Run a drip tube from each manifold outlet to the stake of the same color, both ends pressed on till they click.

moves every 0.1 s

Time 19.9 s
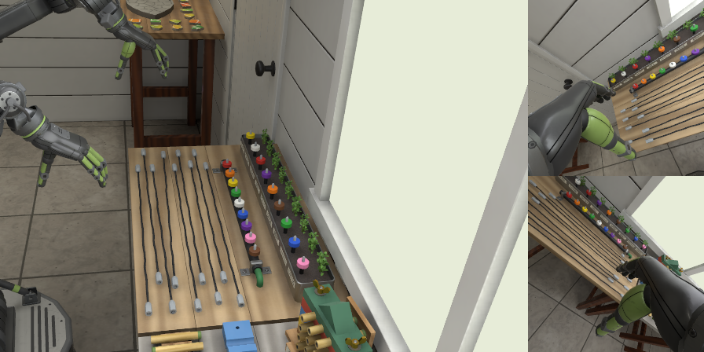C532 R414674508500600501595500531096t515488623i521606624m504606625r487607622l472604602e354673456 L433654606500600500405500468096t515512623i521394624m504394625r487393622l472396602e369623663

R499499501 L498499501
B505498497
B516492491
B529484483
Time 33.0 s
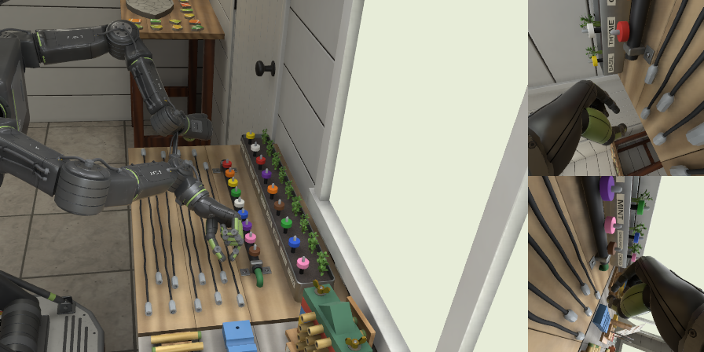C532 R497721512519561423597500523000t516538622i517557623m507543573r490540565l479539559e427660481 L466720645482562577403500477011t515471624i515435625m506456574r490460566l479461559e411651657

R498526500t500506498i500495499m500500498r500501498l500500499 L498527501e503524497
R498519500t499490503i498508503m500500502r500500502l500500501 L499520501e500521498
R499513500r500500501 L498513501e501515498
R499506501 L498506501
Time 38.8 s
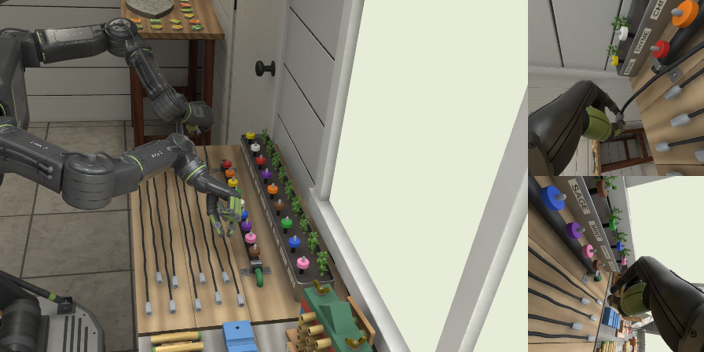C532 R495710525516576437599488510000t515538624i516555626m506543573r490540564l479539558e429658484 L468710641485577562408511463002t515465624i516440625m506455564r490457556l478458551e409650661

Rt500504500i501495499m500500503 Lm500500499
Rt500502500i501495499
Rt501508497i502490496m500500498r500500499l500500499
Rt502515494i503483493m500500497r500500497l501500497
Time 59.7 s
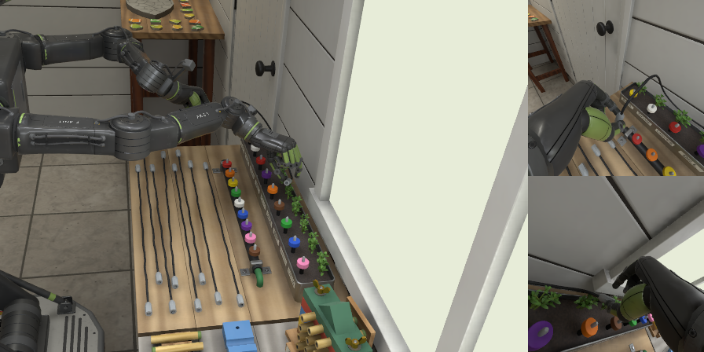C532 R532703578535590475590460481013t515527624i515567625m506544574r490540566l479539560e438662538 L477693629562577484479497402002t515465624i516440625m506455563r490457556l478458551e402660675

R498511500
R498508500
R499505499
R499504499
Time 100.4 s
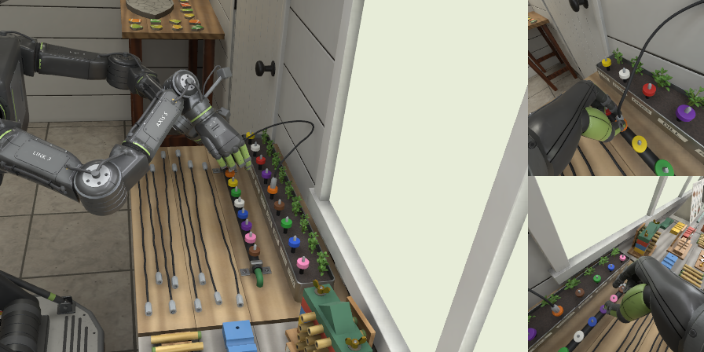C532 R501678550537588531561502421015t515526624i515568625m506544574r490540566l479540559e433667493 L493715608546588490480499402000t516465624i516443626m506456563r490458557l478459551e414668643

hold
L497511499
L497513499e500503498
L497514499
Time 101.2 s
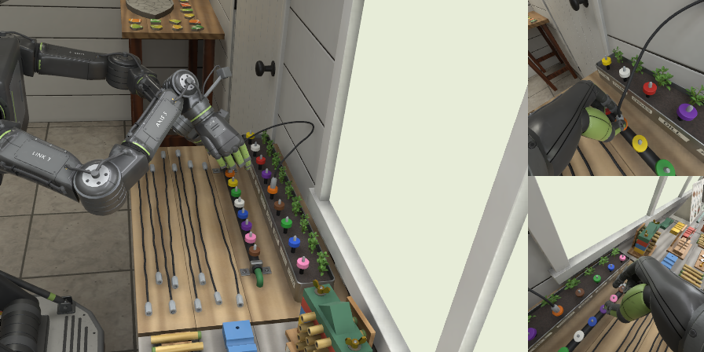C532 R500678550537587531561502421015t515526624i515568625m506544574r490540566l479540559e433667493 L493716608546588490480500402001t516465624i516443626m506455563r490458556l478459551e414668643

hold
hold
R499503494496497501500t500501500i500497499 L498505499t501482493i503519492
R497507486491494503500t500508499i501491498m500500498r500500498l500500499 L498498499t499500500i500501500
R494511478487491504500t500502500i500497500m499500500r499500500l500499500 L498497499t500502500i499498500
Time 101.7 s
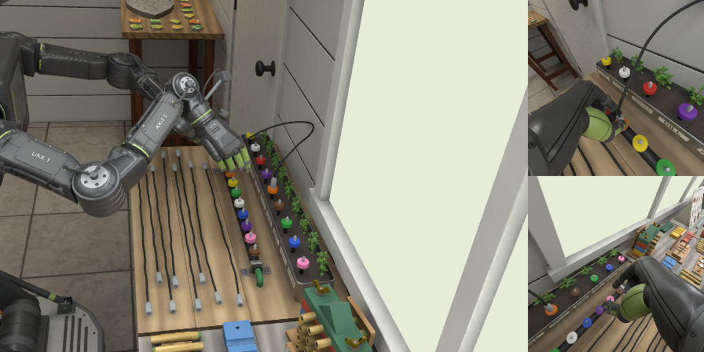C532 R500680547534590527565499424012t515528624i516565625m506544574r490540566l479540559e432667491 L493716608545589490480499402002t516465624i517442626m506455563r490458556l478459551e414667643

R491512473484489505500t501508498i501492498m500500498r500500498l500500499 L496496500t500504500i499497500
R490513470483488505500t500501500i499500500m500500501r500500501l500500501 L487489502t500510500i499490499m500500502r500501502l500501501
R491513471483488505500t501508498i501493498m500500499r500501498l500500499 L478480504501501500500t500508500i499491498m500499504r501503503l501502505
R491514472482488506500t499499501i499501501m500500501r500500501l500500501 L470472508505505505500t499505500m500500505r500501506l500501504
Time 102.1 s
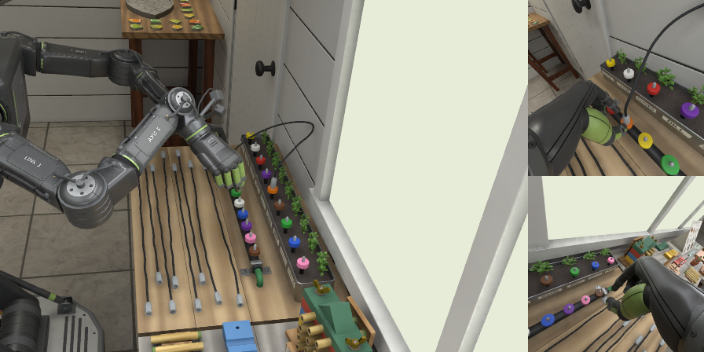C532 R497686535525596511576488436005t516533623i516561624m506544573r490540565l479539559e427667481 L490713608544589490480499402012t516472624i516435626m506455564r490459557l478459551e413666648

R492515473482488506500t500506499i501494499m500500498r500500498l500500498 L467469510510510510500i499499500m500502508l500501503e497475518
R493515474483488505500t499494502i499506502m500500502r500500501l500500501e489496483 L473473510514514514500m500502505r500501503l500500502
R494515474483488505500r500500501 L479480508517516517500m500501504r500500502
R499513476483488505500m500500502 L482484507518517518500m500500502r500500502l501500502
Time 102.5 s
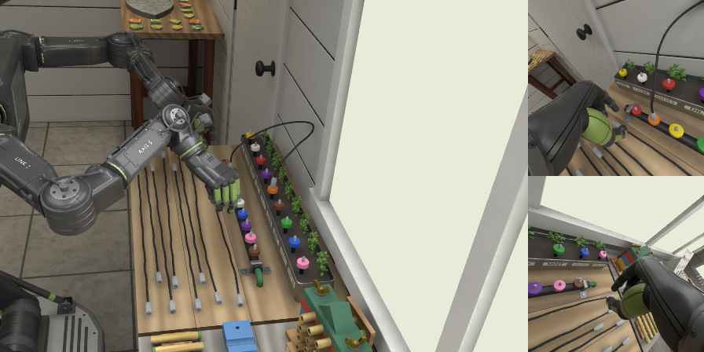C532 R493693521516598486588480458006t515532624i516562625m506543574r490540565l478539559e422666474 L476701613527596502460513409016t515475624i515431625m506457572r490460563l478460556e412655654

R503514479482489506500 L483486507518517518500i500501500m500500502r500500502
R506513483482489506500 L486489508518517518500m500500502r500500502l500500502
R509511486483488505500t500499500 L490493508517518517500r500500502l500500502
R510511486483488505500 L496502507517518517500
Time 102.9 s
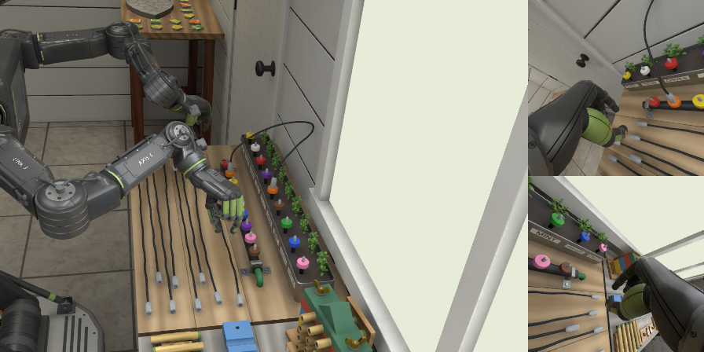C532 R496700512512592463596480480010t515529624i515564625m506544575r490540566l478539560e420666472 L470697617505597525433522429016t515475624i515432626m507457574r490460565l478461558e412648653

R510512486482488505500 L501509508518517517500
R510512486482488505500 L505514508518517517500
R510512486483488506500 L507516509518517517500e503500488
R510512486483488506500 L507517509517518517500e504501487
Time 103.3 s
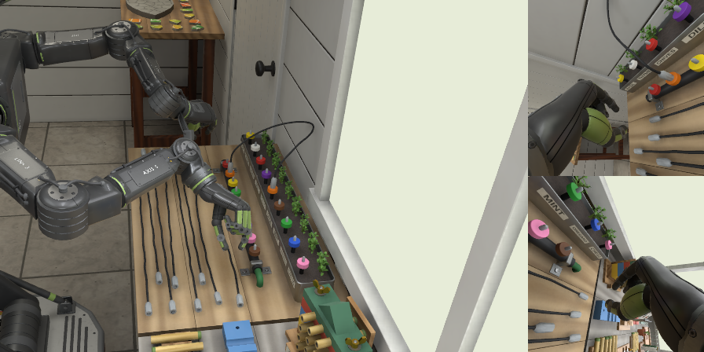C532 R500704505512582445599485499010t515529624i515564625m506544575r490540566l478539560e420666472 L471702621493587548415520451016t515475624i515432626m507457574r490460566l478461559e413648649

R510511486483488505500 L506517509517518517500e503503489
R509511487484489504500 L505516508516516516500e503505489
R507510488486490504500 L504514507514514514500
R505507491489492503500 L503510505510511510500
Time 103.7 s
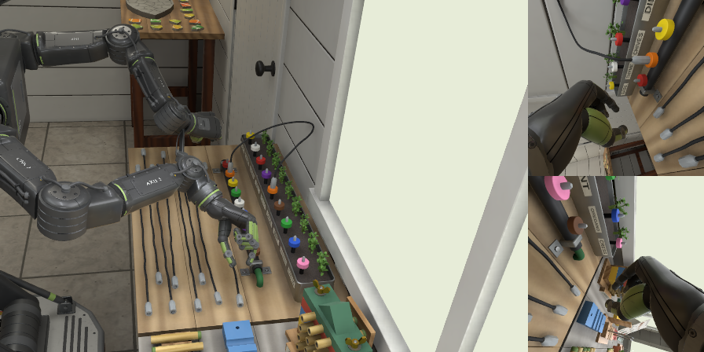C532 R506710498518566427598497521010t515529624i515564625m506544575r490540566l478539560e420667472 L475709625489567573402505480016t515475624i515432626m507457574r490460566l478461559e414649644

R503504494493495502500 L501507505507507506500
R501501498 L500503503504504503500
R499499500499499500500
hold
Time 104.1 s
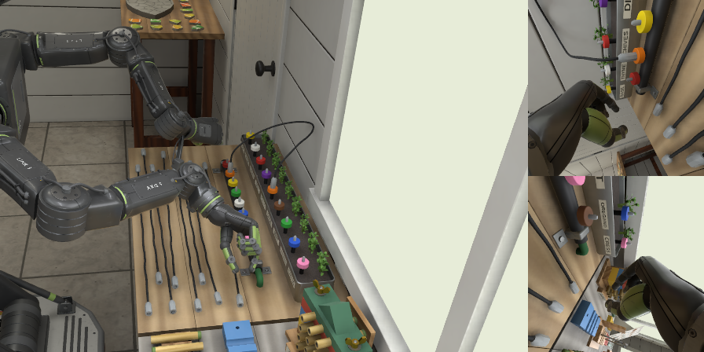C532 R507711496520562424597500526010t515529624i515564625m506544575r490540566l478539560e420667472 L476711627490561578401500488016t515475624i515432626m507457574r490460566l478461559e414650643

hold
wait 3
R499498502
hold
hold
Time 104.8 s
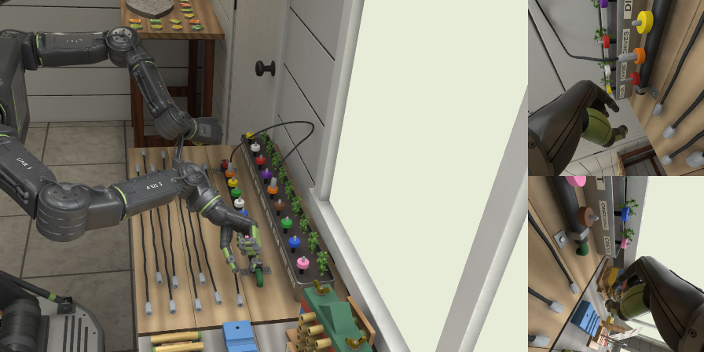C532 R507711496520561424597500526010t515529624i515564625m506544575r490540566l478539560e420667472 L476711627490561578401500487016t515475624i515432626m507457574r490460566l478461559e414650643

hold
R498508501500502500500 L498508499t500497500i500504499
R499519500500504500500e505506508 L497519497t501486497i502515496m500500498r500500498l501500499
R500527500500505500500e506509510 L497527496t500496499i501506499m500499500r500500499l501500500e502525494
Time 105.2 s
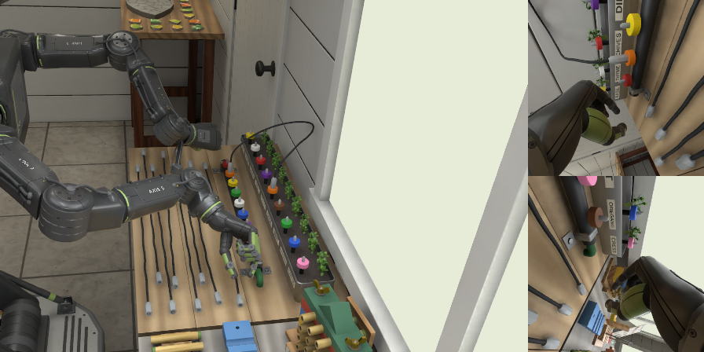C532 R507717496517562423598500522010t515529624i515564625m506544575r490540566l478539560e421669473 L475716625490561578401500487004t516467623i516441623m507457573r490460565l479461559e414653642

R500528500500504499500e506511511 L497530497t501485496i502515496m500500498r500500498l500500499e502534497
R498527500499503500500 L497528498500499500500t500500501i500499501m500500501r500500501l500500501e499535498
R498522500 L497522500t501490497i501508497m500500498r500499498l500500499
R499516501 L497517500t499510503i498489503m500500502r500500501l500500501
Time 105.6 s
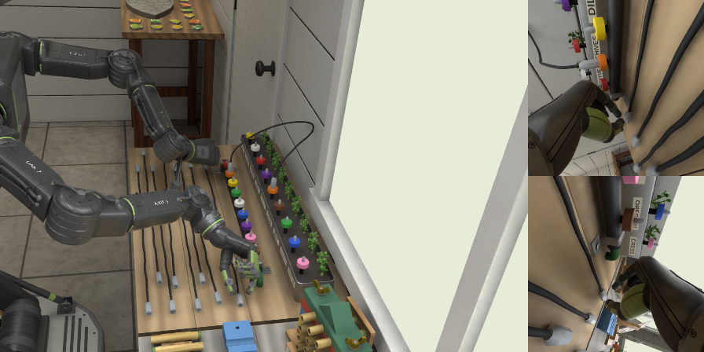C532 R507729496514561422598501518010t515529624i515564625m506544575r490540566l478539560e423673477 L475728625489561578401500486000t516461621i517447622m507456572r490460564l479461558e414665641

R499510500 L498511500r500500501
R499506500500500499500 L498507500e498512500
R499504501 L498505501i500495501e498512501
R499503501 L499504501t500501500i500498500e498508500
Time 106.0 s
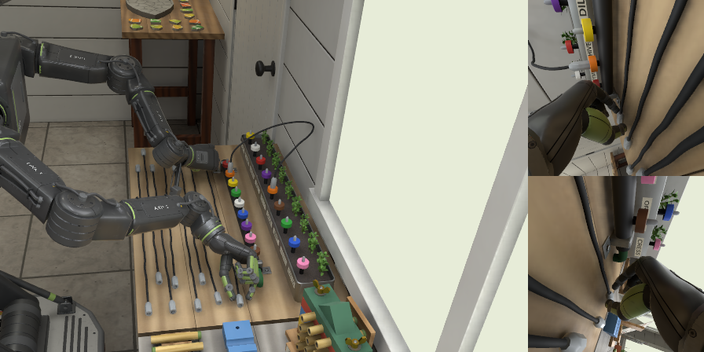C532 R507732496514561422598500518010t515529624i515564625m506544575r490540566l478539560e423675478 L474731624490561578401501487011t515471624i515434626m507457575r490460566l478461559e414670641

R499502501 L499504501
hold
hold
R498499500
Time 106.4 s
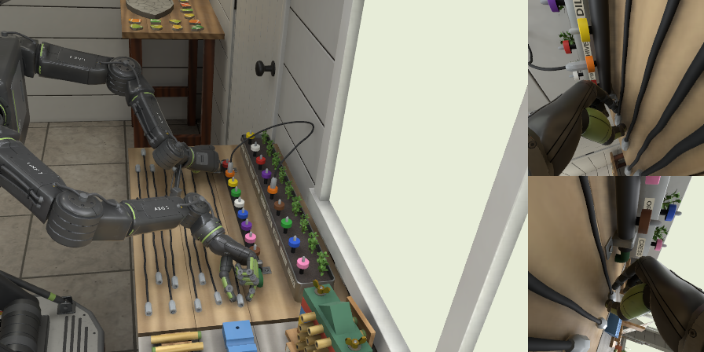C532 R507733496514561422598500518010t515529624i515564625m506544575r490540566l478539560e423675478 L474732624490561578401500486011t514471624i515434625m507457575r490460566l478461559e414671641

Li500501500
hold
hold
Lt501500500
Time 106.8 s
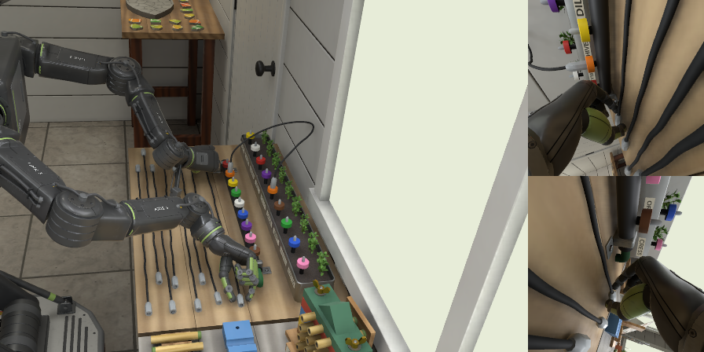C532 R507733496514561422598500518010t515529624i515564625m506544575r490540566l478539560e423675478 L475732624490561578401500487011t514471624i515435625m507457575r490460566l478461559e414671641

hold
R499499501t500505500i500495500 Lt501496500i500505500
R499499502
R499499503t500505500i500494500 Lt501495500i501505500
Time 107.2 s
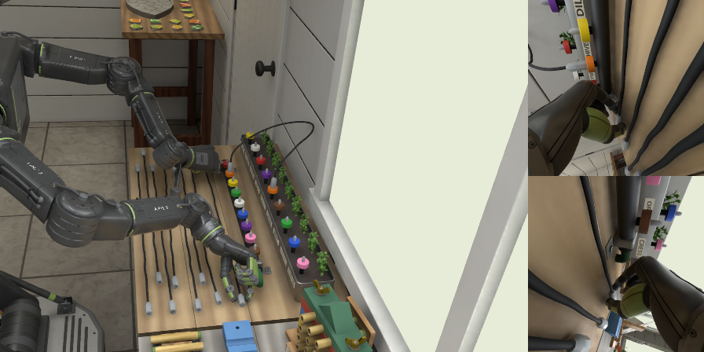C532 R507733496514561422598500518005t515533624i515561626m506544574r490540566l478539560e423675478 L474732624490561578401500487007t515468624i515437626m507457575r490460566l478461559e414671641

Rt500505500i501494500 Lt501496500i501506500
Rt500501499i500497499 Lt501496500i501506500
Rt501508497i502490496m500500498r500500499l501500499 Lt500496500i501507500
Rt502515495i503484494m500500497r500500497l501500497 Lt500496499i501507498m500500499
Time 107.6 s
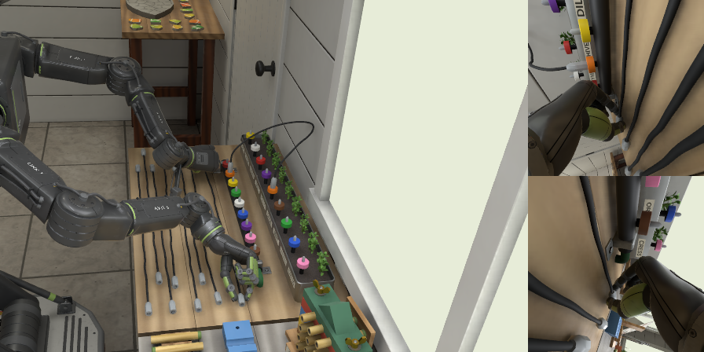C532 R507733497514561422598500518003t515534624i516559625m506544573r490540565l479539559e423676479 L475732624490561578401501487003t515466625i515440627m507457575r490460566l478461559e414671641

Rt502519494i503482493m500500497 Lt501489496i502514495m500500497r500500498l501500498
Rt502518494m500500497r500500497l501500497 Lt502482493i503519491r500500497
R498499501i503482493m500500497r500500497l501500498 Lt502481493i503519492m500500497l501500497
R498490502502501500500m500500497l500500498 L498493500499500499500t502481493i503519492m500500497r500500497
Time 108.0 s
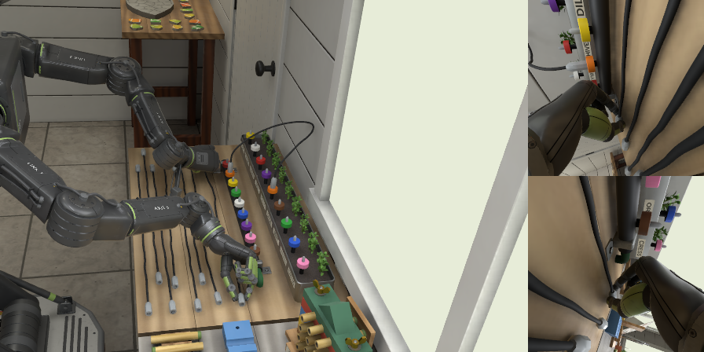C532 R507733497514561422598500518001t515535624i516559625m506544570r490540562l479539556e423676478 L475732624490561578401501487001t515465624i516442625m507456572r490460563l479461557e414671641

R497476505505502499500m500500497r500500497l500500498 L499481498497499498500m500500497r500500497l501500498
R495462515511505497500t502515495i503485494m500500497l500500498 L499467501494495494500t502484494i503517494m500500497l500500498
R490454528518508495500t501509497i502490497m500500497r500501497l500501498 L497458506490491489500t501490497i502511497m500500497r500500497l500500498
R486453538524511493500t500507498i501492498m500500497l500501498 L495459512486490485500t501492498i502509498m500500497l500500498e496480526
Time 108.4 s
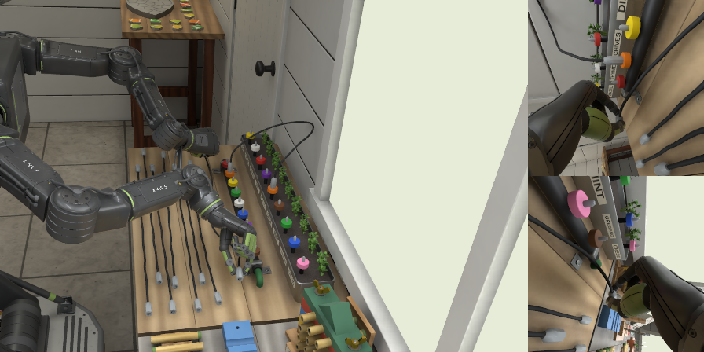C532 R504717505512576436599491508002t515534624i516559626m507544566r491540558l479540553e423671476 L474718625491571569403510478002t515465624i516441626m507456568r490460560l479461554e413665647

R484457544527513492500t500509497i501491497m500500497l500501498e506489505 L494465516485489484500t501491498i502511497m500500497r500499497l500499498e492483528
R484461547528513493500t501511497i502489496r499501498 L493470518485488484500t502488497i502512496m500500497l500499498
R484461547528513493500t501513496i502487495m500501498l500501499 L493472517485488484500t501489497i501510497m500500497l500499498
R483463546528513493500t501515495i502485495r499501499 L493473517485488484500t502490497i501508497m500499498r500499499
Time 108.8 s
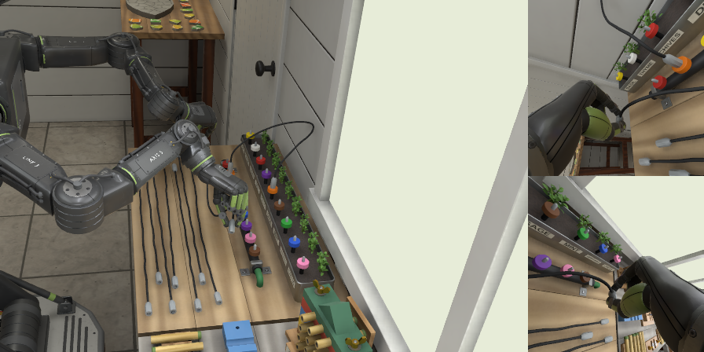C532 R498701527513594470597482483002t515534624i516558625m507545563r490541556l478541551e425668479 L472706631500587549413524457002t515466625i516442626m507456564r490459557l478459552e410659660

R483463546528513492500t502517494i503484494r500502499 L493472517485488484500l500499499
R486468548528513492500t502518493i503483493e511498519 L492472518485488484500i501509497r499499499
R491474552527513493500t501515495i502485494 L492473518485488484500t501490497r499499499
R501486555524511493500t501509497i500490497 L492474518485488484500e485496523
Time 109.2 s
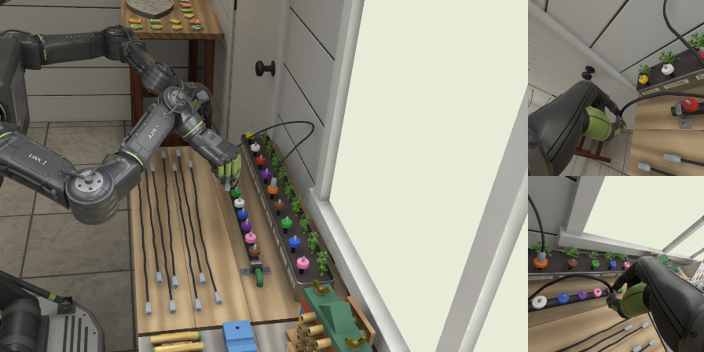C532 R494688549522597507589483457002t515535624i516558625m507545563r490543556l478541551e430668487 L470695638514595529429530436003t515466625i516441626m507455563r490458556l478458551e404658672

R512500556520509494500t501508498i501492498 L492475518485488484500
R518509556518508495500i501491497 L492478521485488484500
R519511556517508495500t501511497i502489496 L491482525485488484500
R519511556516508495500t501513496i502487495 L489486529485488484500
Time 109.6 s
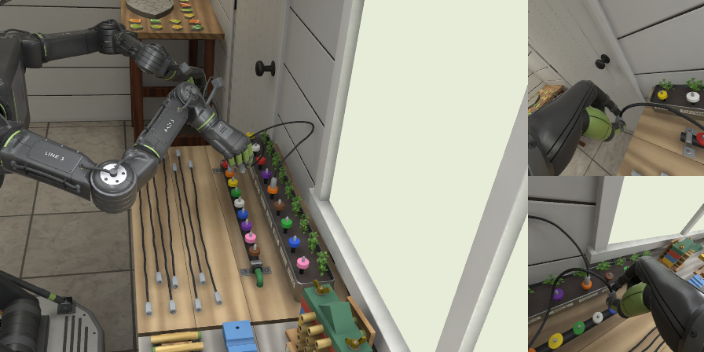C532 R503692574530591529581491443003t515534624i516558625m507545563r490543556l478541551e436674505 L468686647533594510449527418003t515466625i516441626m507455563r490458556l478458551e396659682

R519511556516508495500t501515495i502486495e504508546 L488491532485489484500
R518511556516507494500t502517494i503484494 L489494534485489484500
R516511556514506494500t502519493i503483493 L490496534485488484500
R512512554511505496500 L494503529487489485500e473510518
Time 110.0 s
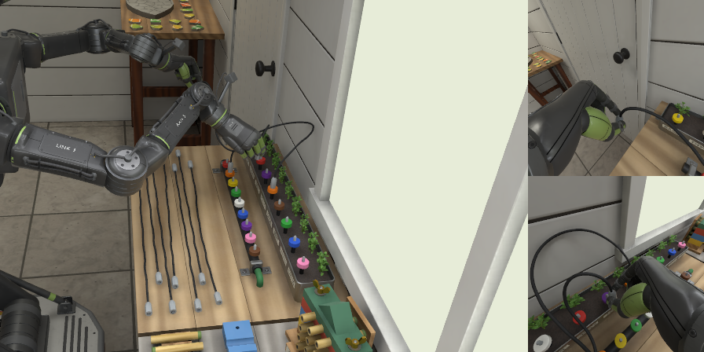C532 R511697600540580544575500434002t515535624i516558625m507545563r490543556l478541551e437677526 L465684662554584497470516406003t515466625i516441626m507455563r490458556l478458551e383664694

R507510550507503497500 L500514523489491487500
R504508540t501518494 L505519514492493491500
R502505528502501499500 L506517506495496495500
R501502514 L505510500
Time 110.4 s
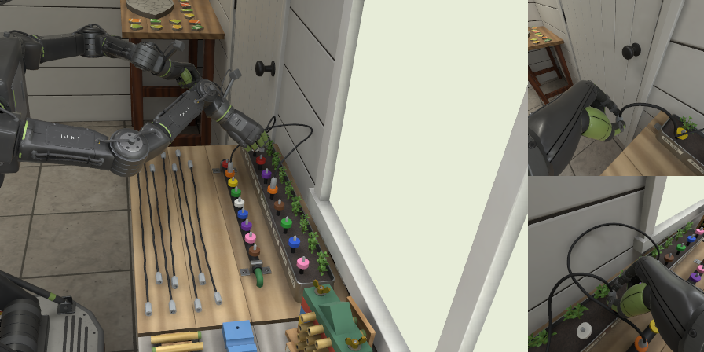C532 R513701616542578547573502432002t515535624i516558625m507545563r490543556l478541551e435677544 L468692667563577493479508402003t515466625i516441626m507455563r490458556l478458551e377669697

Rt502515495i503484494 L502503498500500499500
Rt501510497i502489497 L499499498
Rt500508498i501491498
R499499499i501491497
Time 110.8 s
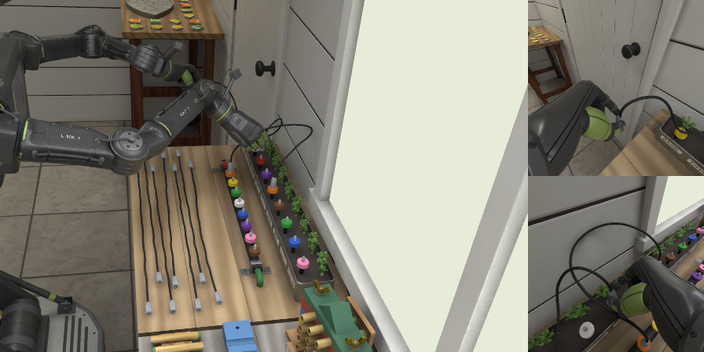C532 R513701617542577547573502432003t515534624i516559626m507545563r490543556l478541551e434676545 L468692667564577493479508402003t515466625i516441626m507455563r490458556l478458551e377670697

Rt500509498i501490497
L500499498
L500499497
hold
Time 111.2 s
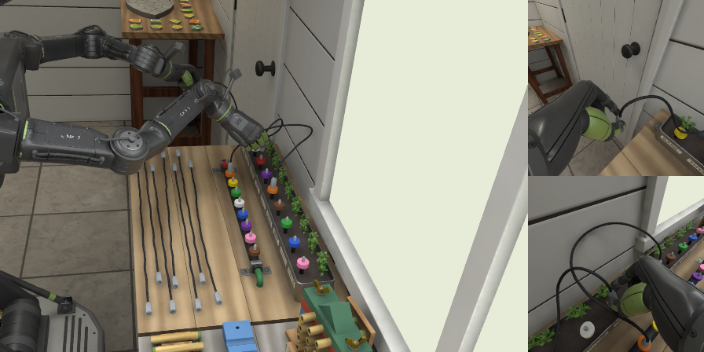C532 R513701617542577547573502432003t515534625i516558626m507545563r490543556l478541551e434676546 L468692667564577493479508402003t515466625i516441626m507455563r490458556l478458551e377670697

hold
hold
R498503496502500497500t501512496i502487496
R497507494504500495500t501517494i503482493r500500501e501509486
R497508495504500496500t501518494i503481493
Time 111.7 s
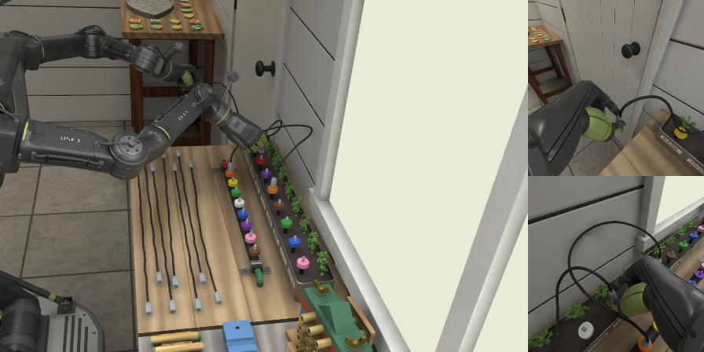C532 R513702616544575549573501432002t515534625i516558626m507545563r490543556l478541551e434679542 L468692667564577493479508402003t515466625i516441626m507455563r490458556l478458551e377670697

R498505497503499497500r499500500
R499505499t502518494r500500499
R499504499501500500500
R499504499
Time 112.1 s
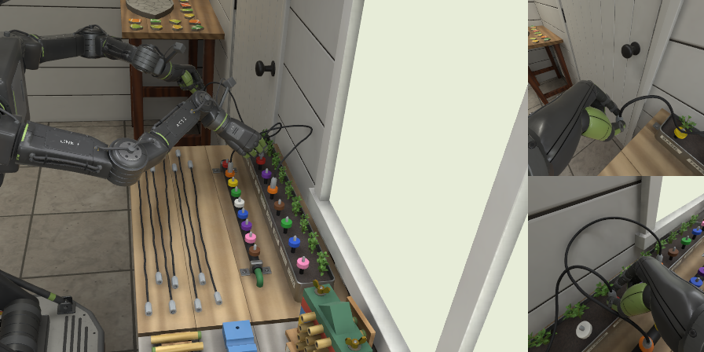C532 R513705616547572551573501432002t515535625i516558626m507545563r490543556l478541551e434681541 L468692667564577493479508402003t515466625i516441626m507455563r490458556l478458551e377669697

R499503499
Rt502520493i504479492
R499502499500500500500t502524491i505476490
Rt503527489i505472487
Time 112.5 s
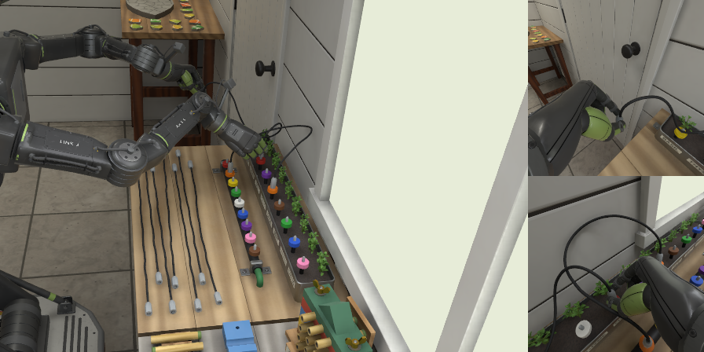C532 R512706616547571552573501432002t516535625i518558626m507545563r490543556l478541551e434681541 L468692667564577493479508402003t515466625i516441626m507455563r490458556l478458551e377669697

Rt503531486i504469484
Rt504534484i507467482
Rt504537481i508464479
R499501499498500502500
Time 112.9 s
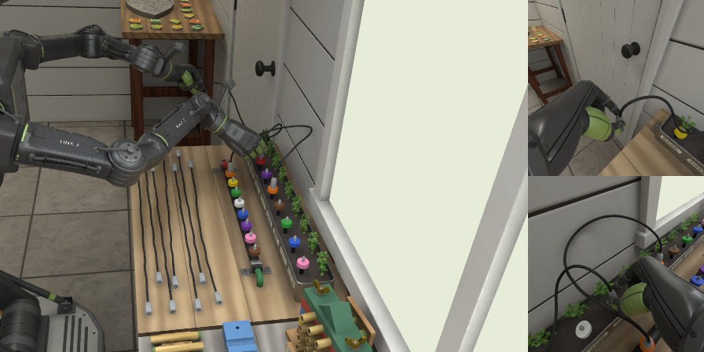C532 R513706616547571552573501432001t516535625i516557626m507545563r490543556l478541551e434681541 L468692667564577493479508402003t515466625i516441626m507455563r490458556l478458551e377669697

R500500500493500506500
R500500500490500509500
R500499500489500510500e499477524
R499500500491501509500
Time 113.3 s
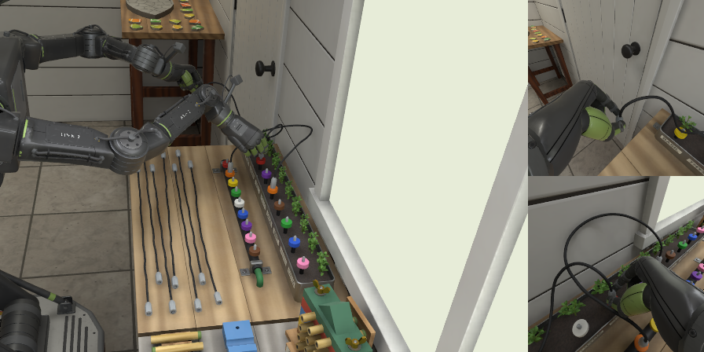C532 R513706616538582543573501432001t516536624i516557626m507545563r490543556l478541551e434675547 L468692667564577493479508402003t515466625i516441626m507455563r490458556l478458551e377669697

R498503499495501505500e498486513
R497507497498500502500
R497510497e500499500
R497511498e499501500
